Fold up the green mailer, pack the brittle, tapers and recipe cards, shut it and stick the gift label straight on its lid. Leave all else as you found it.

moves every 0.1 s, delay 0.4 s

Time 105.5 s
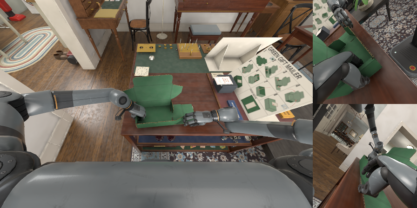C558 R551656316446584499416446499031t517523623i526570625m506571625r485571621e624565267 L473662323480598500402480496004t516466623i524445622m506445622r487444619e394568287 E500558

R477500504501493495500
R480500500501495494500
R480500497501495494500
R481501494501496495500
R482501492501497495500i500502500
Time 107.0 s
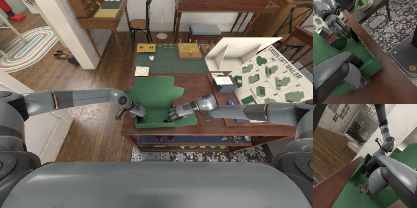C558 R531656322457590494411457488031t517523623i526572625m506571625r485571621e616568281 L473662323480598500402480496004t516466623i524445622m506445622r487444619e394568287 E500558

R533500502500508506500 L496505498500500483500
R543499503501509506500 L495505498500500482500
R548498504501509507500 L496505499501500483500
R548498504501509507500 L496506499501500483500t502481493i499515493r500501500
R547500505501509506500 L496506499500500482500
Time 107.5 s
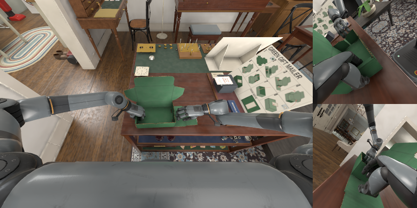C558 R545655322449586501414449502031t517523623i526571625m506571625r485571621e622567271 L473662323496600500400496497004t516465623i524445623m506444622r487444619e390572279 E500558

R546502506501509506500 L496506499500501482500
R543510508501509507500 L496506499500501483500t502483494m500506496r500503499
R537516510501509507500 L497506499500500484500
R521513507 L499506499500499489500
R507506503 L500505499
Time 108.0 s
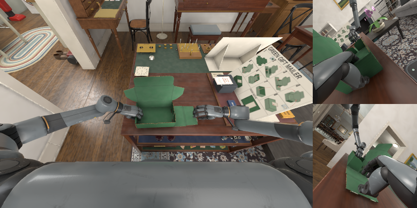C558 R571653325439579512423438515031t517523623i526571625m506571625r485571621e626567263 L472662323528596501404529497004t515463622i524443623m506443623r486442620e388583265 E500558

L501505499500500499500
hold
R498502501
R490503501500499500500e500495503
R480503500500497500500 L501505499500500501500
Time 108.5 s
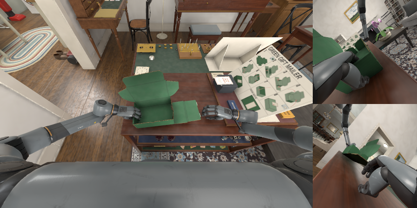C558 R581657328436574518428433520031t517523623i526571625m506571625r485571621e624573263 L472662323543590502410543497004t515463622i524443623m506442623r486442620e389589260 E500558

R475503500500496500500 L502504499499500507500
R476503500500496500500 L503504499499500513500
R486502501 L504504499499500516500
L504504499499500517500t503483494i499516492r500504499
R498502500 L504505499499501517500
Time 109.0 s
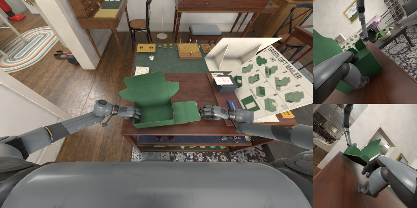C558 R574658328435575516427433517031t517523623i526571625m506571625r485571621e623573265 L472662323538592502408538497004t515463622i524443623m506442623r486442620e389587261 E500558

L504505499499500517500
L503505499499500517500
R500502501500499500500m500501500 L503505499499500517500t504480493m500504499
R498500503500496500500 L503505499498500517500
R496498506500493500500 L502505499498500516500
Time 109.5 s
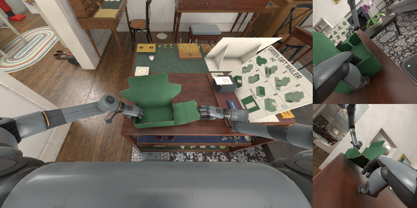C558 R570658328435574514427433516030t517523623i526571625m506570625r485571621e622574266 L473662323508600501400508496004t516465622i524445622m506444621r487444620e388575274 E500558

R490497508500494500500 L501505500499500510500
R483495509500497501500 L499505500500500504500
R477485505500499503500
R473476501501499504500
R471477500501498505500m500501500
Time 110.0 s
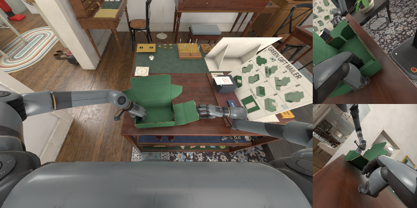C558 R568657330433574510427433510030t517523623i526571625m506570625r485571621e620575269 L473662323481598499402481496004t516466623i524446622m506445621r487445619e394566287 E500558

R468483499501498506500
R467490499501499507500
R468495499500499507500 Lt503478492i499513494
R467499499500500505500e496505505
R468501499
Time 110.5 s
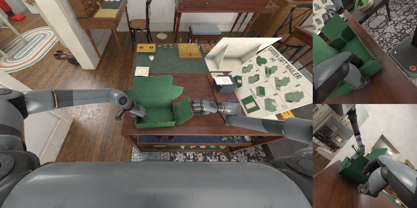C558 R553646330427568508432427507031t517523623i526571625m506571624r485571621e621572269 L473662323480598500402480496004t516466623i524446622m506445621r487445619e394566288 E500558

R473503500500498498500
R480505501500496494500
R482506502500496492500m500499500
R482508502499496491500i500503501
R485508501499497488500i500504501
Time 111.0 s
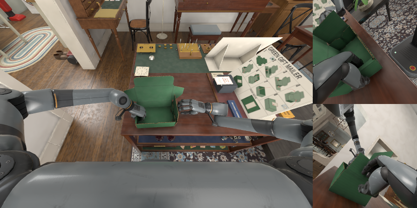C558 R536644330423563507437423506030t517523623i526569624m506571624r485571621e619576272 L473662323480598500402480496004t516466623i524446622m506445621r487445619e394566288 E500558

R490506501499499485500i500505501
R495505500499500483500i500501501m500501501
R496505500499500483500i500499500
R496505501499500483500
R496505501499500483500
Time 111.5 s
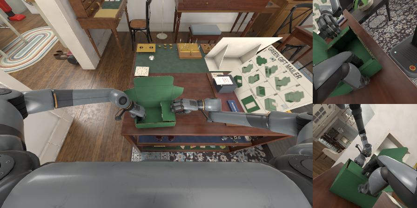C558 R530647330434575503425434503030t517523623i526571625m506570624r485571621e617574276 L473662323480598500402480496004t516466623i524446622m506445621r487445619e394566288 E500558

R496506501499500483500
R496508501499500482500
R496509501498500481500m500498500
R497510501498499482500
R498515501499497484500m500497500
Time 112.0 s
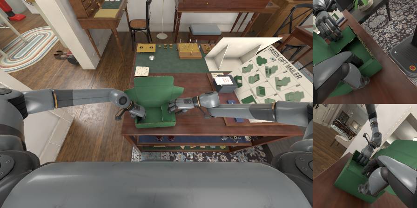C558 R528649330464593502407464504031t517523623i526570625m506572625r485571621e617562282 L473662323480598500402480496004t516466623i524446622m506445622r487445619e394566288 E500558

R499519500500494486500
R500521499500493487500
R500520500500494488500t500501501i500499500
R501512501499496494500t500503501m500499500
R504505502499499501500t500504501i500499500
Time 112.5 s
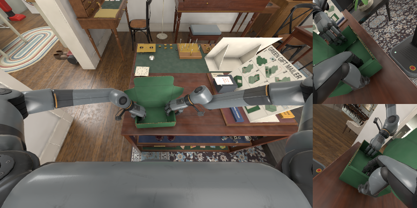C558 R527654330491600500400491501031t517523623i526571625m506571625r485571621e610553293 L473662323480598500402480496004t516466623i524446622m506445622r487445619e395566288 E500558

R505503502500500504500t500505500m500499500
R506503502500500505500t500506500
R506503503499500505500t500506499
R505502503499501505500t500505499m500498499
R504502503500501505500t500504499
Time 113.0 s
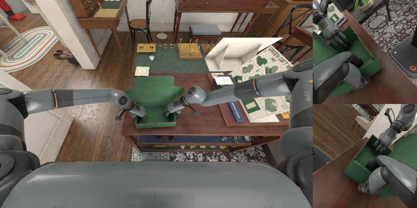C558 R528659330501600500400501493029t517527624i526573625m506573625r485572621e603552300 L474662323480598500402480496004t516466623i524446622m506445622r487445620e395566288 E500558

R505501503500500505500i500495499m500497499
R505501504500500505500t501512496i499489497m500493498r500496499 Li499512495m500502500r500502499
R505501504500501504500t502522492i499482496m500489497r500495498
R503502503500501497500t503524490i498481495m500488496r500494498
R501503502501501489500
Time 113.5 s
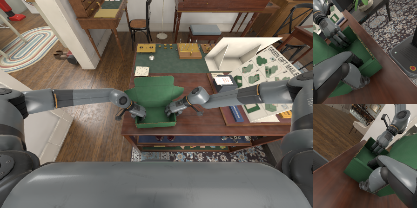C558 R529659330491600499401491493024t517533623i526574625m506574625r485573622e607557296 L474662323480598500402480496004t516466623i524445622m506445622r487445620e395566288 E500558

R499504502501500486500
R498506502501500485500m500493498r500497500
R499507501501500484500m500495499
R500508502501500485500 L498505499
R501509502501500490500t503521491i499489498r500498500
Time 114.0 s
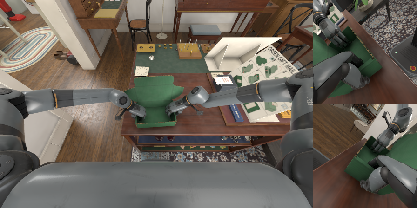C558 R529660331501600500400501493013t517538622i525567624m506568623r485569620e603552300 L474662323480598500402480496004t516465623i524445622m506444622r487445619e394566288 E500558

hold
Rt502518493i499491498m500497500r500498500
Rt503518492
Ri499490497m500496499r500498500
Rt503519492i499489497
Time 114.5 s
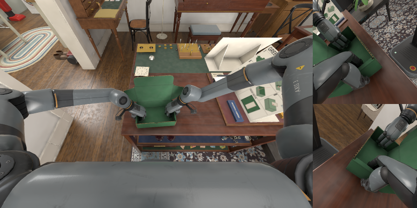C558 R530661331520598502402520493005t517542620i525562623m506565622r486566620e591543308 L474662323480598500402480496004t516465623i524445622m506445622r487446619e395566288 E500558

L500502501500500500500
hold
hold
Li499513494m500503498
L500502501
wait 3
Lt503480493
R499505500499500503500 L499503500500500498500t501490497i500506498m500501499r500501500
R500505500499500507500 L498505499499501496500t500501500i500499500m500499500r500499500
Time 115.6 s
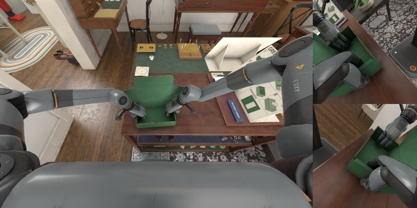C558 R530661331521598502402521493005t517542621i525562623m506564623r486564620e591542308 L474662323480598500402480496004t516465623i524445622m506444622r487446619e394566288 E500558

R500505500499500510500 L497505499499501494500
R500505500499500510500 L497504499500500494500t500501500i500498500m500498500r500498500
R500505500499500509500 L498503500500500494500t500502500i500498500m500497500r500497500
R500504500500500509500 L498502500500500494500t500503500i500497500m500496500r500496500
R500504500500500506500 L498498501500500492500t501510500i501488502m500490502r499491501
L498493501500500491500t501508500i501485502m500490502r499490501
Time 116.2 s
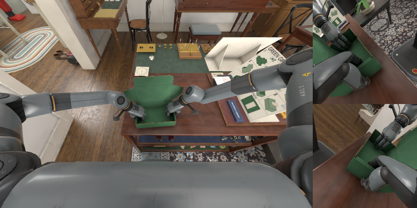C558 R530661331509600500401509493004t517543621i525563623m506564623r486565620e599549303 L473662322488599500401488496008t516467623i524443623m506443622r487444619e392568284 E500558

L498481501501500492500i501490501m500492502r499490501
L499470501501500493500i500497500m500496501
L499470500500500494500i500501500
L499475500500500494500m500499500r500498500
L499477501500500494500
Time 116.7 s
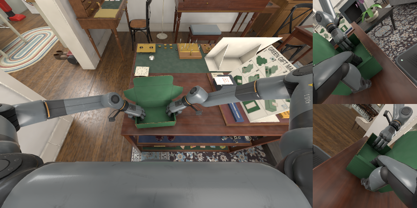C558 R530661331501600500400501493004t517543621i525563624m506565623r486565620e604553299 L473658322502600500400502496030t517476623i526429624m506432624r486433620e388570277 E500558

L499478501500500495500m500499500
L500487500499500497500e497484501
Le500480508
L500501502500500499500e502478511
Rt503517492i499487495m500495498r500497500 Le502479510
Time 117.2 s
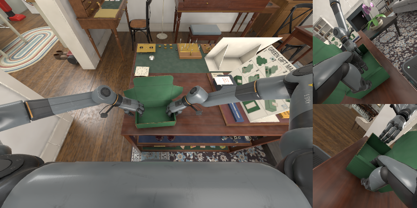C558 R530661331501600500400501493004t517543621i525563624m506565623r486565620e604553299 L473642323513599501401513496031t517477623i526430624m506430624r485429621e383564271 E500558

L500501501e502481508
Le504481510
Le504482509
Rr500496499 Le504482509
Re500500500 Le505482509
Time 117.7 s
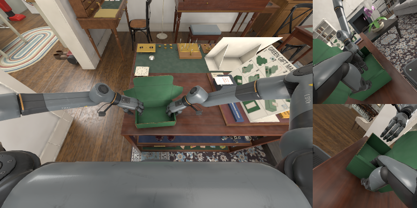C558 R530661331501600500400501493004t517543621i525563623m506565623r486565621e604553299 L473641322514599501401514497031t517477623i526430624m506429624r485429621e384554276 E500558

Le505483507
L507497498500496499500t500505500i501495500m500495500r500495500
L519489495500488499500
L527485492501483499500
L531485491502482498500
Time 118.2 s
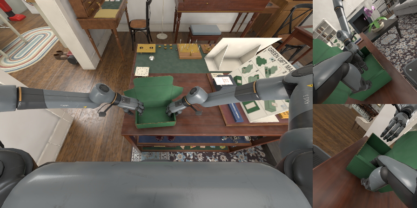C558 R530661331501600500400501493004t517543621i525563623m506565623r486565621e604554299 L473641322514599501401514497031t517477623i526430624m506429624r485429621e387546282 E500558

L533488492501482498500
L534491494501482498500
L535495496501482498500e513504519
L535498497502482498500e517512522
L535502496502482498500
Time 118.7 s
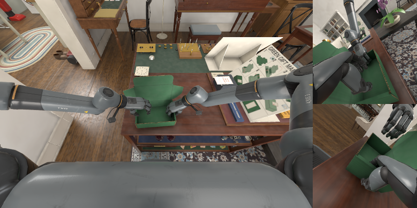C558 R530661331501600500400501493004t517543621i525563623m506564623r486565621e604553299 L487633319515599507407517469041t517482623i526425624m506424624r485424621e388542284 E500558

L535504495502482498500
L535507494501482498500
L534510493501482498500e537531524
L533513492502482499500
L532516490502482499500e542545512
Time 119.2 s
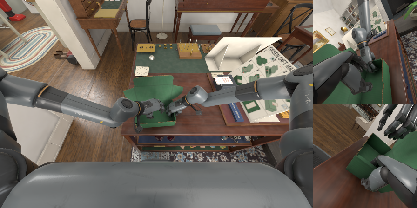C558 R530661331501600500400501493004t517543621i525563623m506564623r486565621e604553299 L504632317515598513421520442041t517482623i526425624m506424624r485424621e397547294 E500558

L531517488502482498500
L530518487502482498500
L523519490501486499500
L512519496501493499500
L503517500e506507498
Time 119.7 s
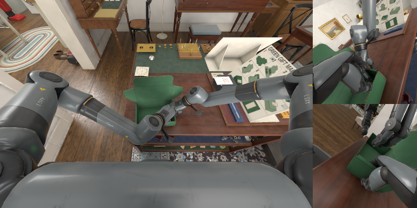C558 R530661331501600500400501493004t517543621i525563623m506565623r486565621e604554299 L524639311512597521449524418041t517482623i526425624m506424624r485424621e421573305 E500558

Rt503516493 L499514500500500500500e502502500
L499512500e500501500
L499515500
L499518501m500501502
L499521500m500501503
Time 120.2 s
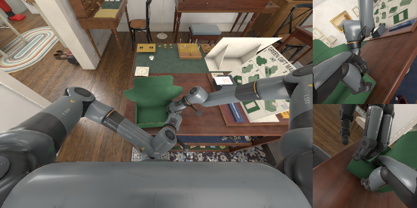C558 R530661331501600500400501493004t517543621i525563623m506565623r486565621e604554299 L530646309511596525461527412041t517482623i526425624m506424623r485424621e432583304 E500558

L498522500m500501504
Lm500502505
hold
Lm500503506
hold
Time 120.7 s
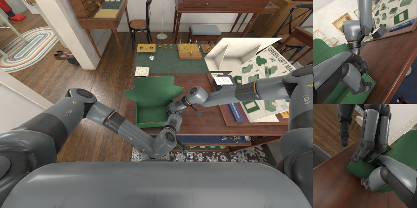C558 R531662332501600501400501493004t517543621i525563623m506565623r486565621e604554300 L531647309512595528461531413042t517482623i526425624m506422621r485424621e433585304 E500558

Lm500504506
Lm500504506
L498515502
L497504503493501502500
R499503500 L496494504m500503504e491487506
L496484505496501501500e492483507
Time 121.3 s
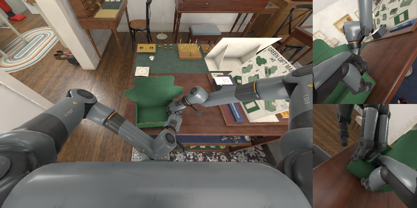C557 R531662332501600501400501494004t517543621i525563623m506565623r486565621e604554300 L531647309512595529461532413042t517482623i526425624m506423623r485424621e433585304 E500558

Rt502508497i499493498m500497499r500498499 L490478506497505501500t500496500i500504500m500505497r500504500
Rt499500500i500499500m500499500r500500501 L478482506497512502500
R499503500500500499500t500499500i500501500m500501500r500501500 L469486508498516502500t500496500r500504500e455458499
R499503500500500498500t500499500i500502500m500502500r500502500 L466488509498517502500t500501500i500499500r500503500e453456492
Rt500498500i500503500m500503500r500503499 L467490509497517502500t500497500i500501500m500501499e455456486
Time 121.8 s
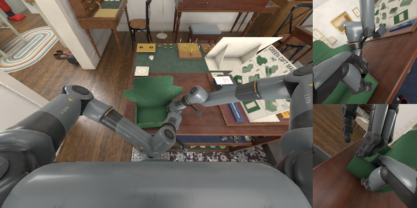C558 R530661331501600500400501493004t517543621i525563623m506565623r486565621e603553299 L529641309511596524459527413040t517482623i526425624m506426629r485424621e428578305 E500558

R499503500500500499500t500498500i500504500m500503500r500503500 L467491509497517503500t500499500m500500499e457456481
R499501500500500500500t500487501i501509501m500508501r500504500 L466493509498517503500t500498500i500501500e462458477
R499498500500500502500t500485502i501511502m500510501 L465496509498517503500t501493499i500503500m500501500e467462474
R500489500500500505500t500487502i501511502m500509502 L464499509498517502500t500499500i500499500m500499500e472466473
R501478500500500508500i500503501m500501501 L465500508498517502500t500496499i500502500m500501500
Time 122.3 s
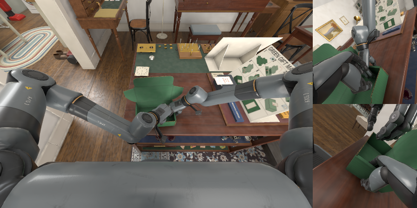C558 R530661331503600500400503493008t517540621i525564623m506566623r486568621e603552300 L512633313512598517434521428032t517478623i526428624m506431625r485430621e404556299 E500558

R501471500499501509500t500496501i500497500m500496500 L465502508498517503500t500502500i500500501m500499500
R501470499499500508500i499494500m500494500 L465504509498517503500
R501470500500500507500 L465507510497517503500t500503501
R501471501500500507500 L466511511497517503500
R507473500499504506500t500494500i501505500m500505500r499506500 L471518512498517503500
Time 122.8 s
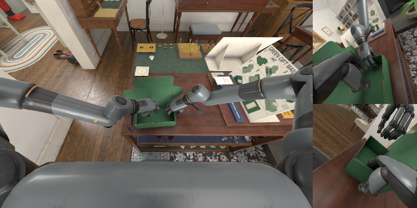C558 R530656331497600500400497493034t517525623i526576625m506577625r485571621e607551296 L494631317512599511415516450028t517474623i526429624m506431624r485430621e392543288 E500558

R518478496500512504500t500488500i501511500m500511500r499511500 L478526512498517503500
R526481495501517502500t500484500i502516500m500515500r499512500 L487530509498513504500t500498500i500502499m500501500r500505500
R529483494500518501500t500482500i502517500m500517500r499514500 L495529504499506505500t500493499i500506499
R530484495500518501500t500482500i502518500m500518500r498517500 L500527501499501505500t500498500i500504500m500502500r500501500
R530485497501518501500t500487500m500516500r498517500 L500527500500500505500t500497500i500502500m500501500r500501500
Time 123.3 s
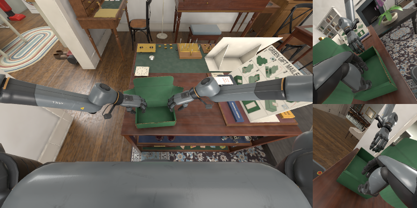C558 R533638331483599500401483498036t517520624i526573625m506573625r485574621e618544284 L475637323509600503402509482030t517477624i526430625m506431624r485430621e391536285 E500558

R523490498501514500500t500490499i501507500 L500521500500500503500t501490497i500505498m500504499
R510497499500506500500i500504499e506499482 L500511500t500500499i500501500m500500501
R502501500i500502500e504507491 Lt500495499i500503500m500501500
Re503508494 Lt500493498i500505499m500502499r500502500
Re502509495 Lt501491498r500500501
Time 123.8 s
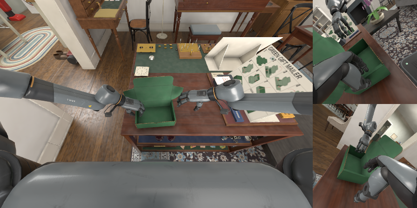C558 R548628329482598508407481531087t517495624i528599625m506600625r483599622e626536264 L472651325501600500400501491022t517472623i525435625m506432624r486433621e396542293 E500558

Re503510493 Lt500506502i500496501m500500501
R500501500e502510494 Lt499510503i501494502m500499501r500499500
Re502509494 L500501500500500501500t499510503i501494502
Re502512493 Lt500503501i500498500
Re503511492 L500501500
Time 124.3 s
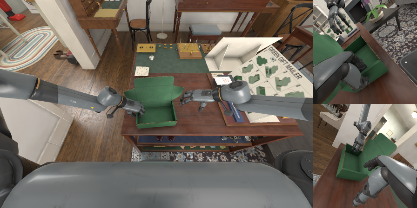C558 R550628328482598508408481533093t517492623i529601625m506602625r483601622e628542260 L472653324501600500400501491010t517464621i525440623m506435623r486435621e396543293 E500558

Re502512493
Re501514493
Re501514493
Re501516491
R499501500e501517490
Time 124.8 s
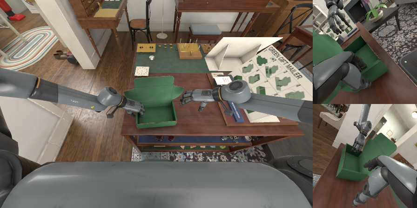C558 R550627329483598508408481533093t517492623i529601625m506602625r483601622e629549257 L472652324500600500400500491022t517473624i525434625m506434624r486434621e396542293 E500558

Re500519490
Re499522489
Re497525489
R503500500500502500500e497521487 L500503500t500495499i500503500m500503500r500503500
R515497501500509501500e502501481 L500508500t500493499i500505500m500505500r500505500
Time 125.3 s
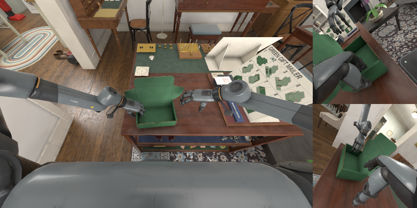C558 R550627329483598508408481533093t517492623i529601625m506602625r483601621e629560252 L472652324500600500400500491022t517473624i525434625m506434624r486434621e396542293 E500558

R527493502500515501500e506481478 L500512500
R533492503501518500500e506474477 L500514500t500496500i500505500m500505500r500505500
R533494505501518500500e505475477 L500515500t500497500i500505500m500505500r500505500
R533495506501518501500 L499515500t500497500i500505500m500505500r500505500
R533496507501518501500 L499514500t500501500i500501500m500501500r501506500
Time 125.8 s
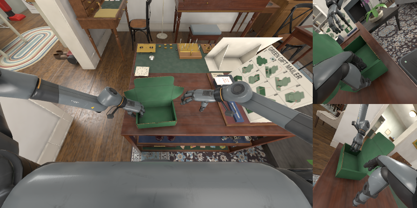C558 R554626329482598510411480542093t517492623i529601625m506602625r483601621e630565243 L472655324500600500400500491014t517468623i525438625m506438624r486438621e397544293 E500558

R533497507501518500500 L499510500t501490497i500505498m500502499r500502499
R533498507501519500500 L500505500t502479492i499510495m500504497r500504499
R533498507500519501500 L503503498500498500500t503472488i499514494m500507496r500504498
R533498508500518500500 L508502495500495500500t503474489
R533498509501518500500 L515502491500492500500t504474489m500507497
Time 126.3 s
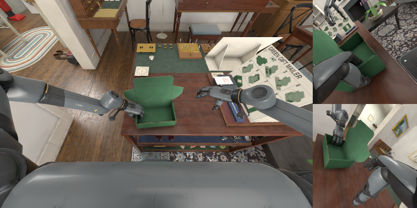C558 R571622332485598516429478567093t517492623i529601625m506602625r483601621e631556234 L472661325500600500400500491007t517466624i524442625m506442625r487443621e397549294 E500558

R530498508501516500500 L518502490500491500500
R518500504500509500500 L512502493i499514494
R505501502500503500500
hold
R499502501
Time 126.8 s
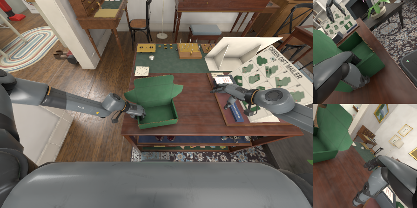C558 R589620336490597522457476587093t517492623i529601625m506602625r483601621e631547229 L476661323500600500401500484004t517463623i524443624m506443624r487444621e397551294 E500558

R503502501500502500500 L503502498500498500500
R516500504501508500500 L515502492500492500500
R529499507501515500500 L527502486500487500500
R533499507500518500500 L532502484500486500500
R529499507500516501500 L533502484500485500500
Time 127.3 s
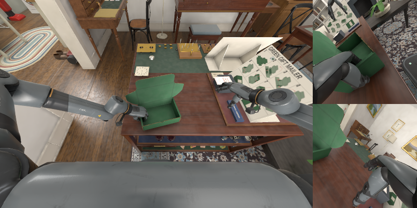C558 R594619337492597523465476590093t517492623i529601625m506602625r483601621e631544229 L479661321500600500402500480004t517463623i524443624m506443624r487444621e397552294 E500558

R518501506501510501500 L534502485500485499500e513520507
L534502485500485499500
L532502486500486500500
L528502488500488500500
L521502492500492500500
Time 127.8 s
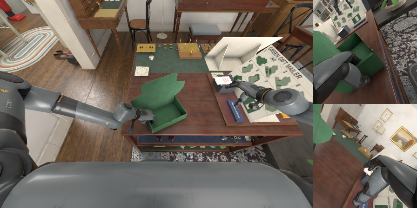C558 R608618341497597525490475596093t517492623i529601625m506602625r483601621e629534232 L494661314500600500410500456004t517463623i524443624m506443624r487444621e402562296 E500558

L514503495500495500500t503479492i499511496m500505498r500503499
L507503498500497500500t501492497i500504498m500502499r500501500
L502503499t500501500i500499500m500499500r500499500
R501502501 L500504500t500501500i500499500
Lt500501500i500498500m500498500r500498500
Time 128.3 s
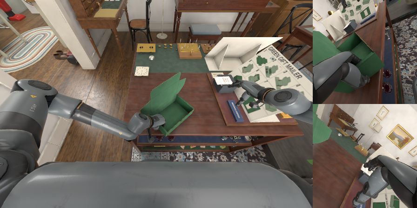C558 R608618341497597526491474596093t517492623i529601625m506602625r483601621e629534232 L508661308500600500421500438004t517463623i524443624m506443624r487444621e410571299 E500558

L500501500t500502500i500498500m500497500r500497500
L500495500t500505500i500495500m500494500r499493500
L500482500t500511500i501488500m500489500r499489500e497483504
L500471500i501490500r499489500e495474506
L500469501500500501500e498472507
